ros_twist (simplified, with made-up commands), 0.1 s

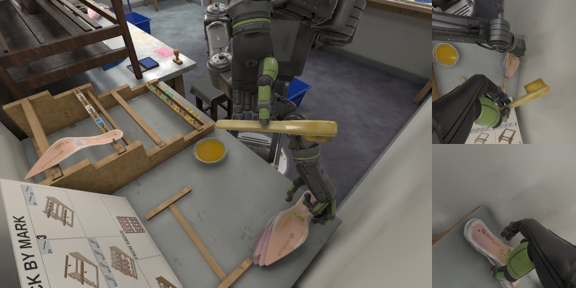R 632 163 864, 33 -20 -92, 46 89 -3, 64, tips 15 7 124, 23 86 125, 6 86 125, -10 40 66, -21 39 60. L 660 20 1160, 91 21 -36, 38 -11 92, 4, tips 13 -38 123, 21 -55 126, 4 -58 125, -14 -58 120, -28 -65 110. Base. Camera 925 11 1387, -64 -18 -75, -26 97 -1

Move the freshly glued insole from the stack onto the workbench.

right_twist: {linear: {x: 0.001, y: 0.001, z: -0.005}, angular: {x: 0.00, y: 0.00, z: 0.00}}
right_gripper: {position: 0.064}
right_thumb: {thumb_x: 0.000, thumb_y: 0.000, thumb_z: 0.000}
right_index: {index_x: 0.000, index_y: 0.000, index_z: 0.000}
right_middle: {middle_x: 0.000, middle_y: 0.000, middle_z: 0.000}
right_ring: {ring_x: 0.000, ring_y: 0.000, ring_z: 0.000}
right_little: {little_x: 0.000, little_y: 0.000, little_z: 0.000}
left_twist: {linear: {x: 0.000, y: 0.000, z: 0.000}, angular: {x: 0.00, y: 0.00, z: 0.00}}
left_gripper: {position: 0.000}
left_thumb: {thumb_x: 0.000, thumb_y: 0.000, thumb_z: 0.000}
left_index: {index_x: 0.000, index_y: 0.000, index_z: 0.000}
left_middle: {middle_x: 0.000, middle_y: 0.000, middle_z: 0.000}
left_ring: {ring_x: 0.000, ring_y: 0.000, ring_z: 0.000}
left_little: {little_x: 0.000, little_y: 0.000, little_z: 0.000}
cmd_vel: {linear: {x: 0.000, y: 0.000}, angular: {z: 0.00}}
